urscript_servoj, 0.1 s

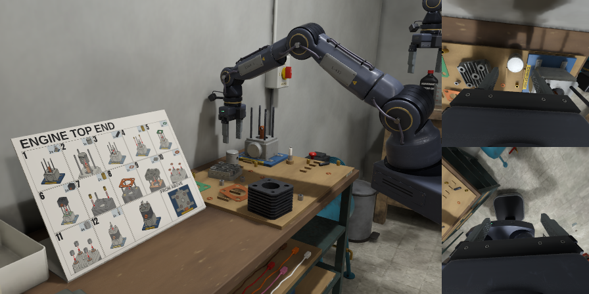R joints -14 5 20 99 -18 87 37, 342 -122 1209, 0 0 -100, 0 -100 0, 110. L joints 28 47 -7 55 -12 68 7, 531 531 960, -1 0 -100, 59 -80 0, 72. Torso joints 576. Base. Camera -724 959 1298, 92 -28 -27, -29 -96 0
servoj([-0.2463, 0.0901, 0.3454, 1.7348, -0.3189, 1.5270, 0.6408]) # right
rq_move(0) # right
servoj([0.4917, 0.8198, -0.1300, 0.9630, -0.2142, 1.1822, 0.1277]) # left
rq_move(88) # left
set_torso([0.576])
set_base([0.000, 0.000, 0.0000])

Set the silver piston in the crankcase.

servoj([0.4979, 0.8397, -0.1327, 0.9785, -0.2158, 1.1424, 0.1304]) # left
set_base([0.000, 0.000, -0.0002])
